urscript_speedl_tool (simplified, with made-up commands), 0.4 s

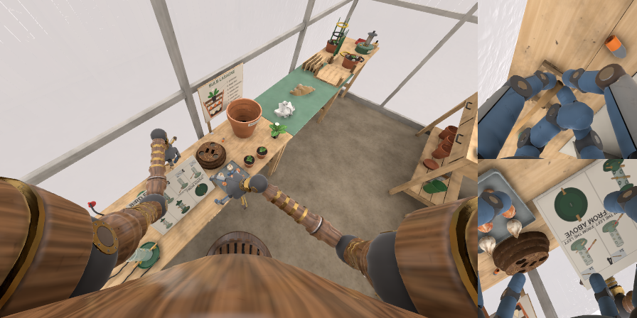R -87 858 336, -61 75 24, -70 -66 28, 151, tips 0 -85 179, 85 0 179, 0 85 179, -85 0 179. L -473 968 559, -11 99 -3, 89 11 43, 0, tips 0 22 179, 14 -1 182, 0 26 114, -12 1 181. Base. Camera 1061, 0 85 52, 100 0 0

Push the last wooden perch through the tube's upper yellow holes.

right: speedl(in_tool([0.001, 0.000, 0.000, 0.00, 0.00, 0.00]), a=5)
right: rq_move(59)
right: set_thumb([0.000, 0.000, 0.000])
right: set_index([0.000, 0.000, 0.000])
right: set_middle([0.000, 0.000, 0.000])
right: set_ring([0.000, 0.000, 0.000])
left: speedl(in_tool([-0.040, -0.003, -0.163, 0.19, 0.23, 1.01]), a=5)
left: rq_move(255)
left: set_thumb([0.000, 0.000, 0.000])
left: set_index([0.000, 0.000, 0.000])
left: set_middle([0.000, 0.000, 0.000])
left: set_ring([0.000, 0.000, 0.000])
set_base([0.000, 0.000, 0.000])
